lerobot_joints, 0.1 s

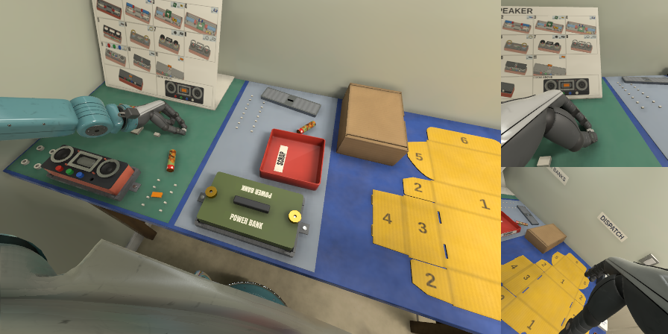R joints -8 74 76 126 94 -111 22, 314 -453 313, 0 0 -100, 100 0 0, 96, tips 15 -12 123, 21 106 124, 4 106 125. L joints 92 82 -116 105 53 -5 82, 508 352 14, 19 -62 -76, -96 -28 -1, 1, tips 17 -33 125, 16 -55 126, 7 -43 71. Torso joints 252. Base. Head 18 57. Camera 157 22 471, 52 17 -84, 31 -95 0
{"right_j1.pos": -7.7, "right_j2.pos": 74.4, "right_j3.pos": 75.7, "right_j4.pos": 125.6, "right_j5.pos": 94.4, "right_j6.pos": -111.4, "right_j7.pos": 22.2, "right_grip.pos": 100, "right_thumb_x.pos": 15.0, "right_thumb_y.pos": -12.0, "right_thumb_z.pos": 123.1, "right_index_x.pos": 21.2, "right_index_y.pos": 105.6, "right_index_z.pos": 124.3, "right_middle_x.pos": 4.0, "right_middle_y.pos": 106.3, "right_middle_z.pos": 125.3, "left_j1.pos": 91.6, "left_j2.pos": 81.5, "left_j3.pos": -115.8, "left_j4.pos": 105.1, "left_j5.pos": 52.9, "left_j6.pos": -5.5, "left_j7.pos": 81.6, "left_grip.pos": 1, "left_thumb_x.pos": 16.6, "left_thumb_y.pos": -33.0, "left_thumb_z.pos": 124.7, "left_index_x.pos": 16.1, "left_index_y.pos": -55.4, "left_index_z.pos": 125.7, "left_middle_x.pos": 6.6, "left_middle_y.pos": -43.3, "left_middle_z.pos": 71.4, "t1.pos": 252.2, "forward.pos": 0.0, "left.pos": 0.0, "turn_left.pos": 0.0, "pan.pos": 18.1, "tilt.pos": 57.0}

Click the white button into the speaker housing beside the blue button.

{"right_j1.pos": -7.8, "right_j2.pos": 74.5, "right_j3.pos": 75.6, "right_j4.pos": 125.5, "right_j5.pos": 94.4, "right_j6.pos": -111.4, "right_j7.pos": 22.2, "right_grip.pos": 100, "right_thumb_x.pos": 15.0, "right_thumb_y.pos": -12.0, "right_thumb_z.pos": 123.1, "right_index_x.pos": 21.2, "right_index_y.pos": 105.6, "right_index_z.pos": 124.3, "right_middle_x.pos": 4.0, "right_middle_y.pos": 106.3, "right_middle_z.pos": 125.3, "left_j1.pos": 91.5, "left_j2.pos": 81.4, "left_j3.pos": -115.8, "left_j4.pos": 104.8, "left_j5.pos": 52.8, "left_j6.pos": -5.4, "left_j7.pos": 81.6, "left_grip.pos": 0, "left_thumb_x.pos": 15.6, "left_thumb_y.pos": -42.7, "left_thumb_z.pos": 122.1, "left_index_x.pos": 17.0, "left_index_y.pos": -47.8, "left_index_z.pos": 123.0, "left_middle_x.pos": 6.6, "left_middle_y.pos": -43.3, "left_middle_z.pos": 69.2, "t1.pos": 252.1, "forward.pos": 0.0, "left.pos": 0.0, "turn_left.pos": 0.0, "pan.pos": 18.0, "tilt.pos": 57.0}
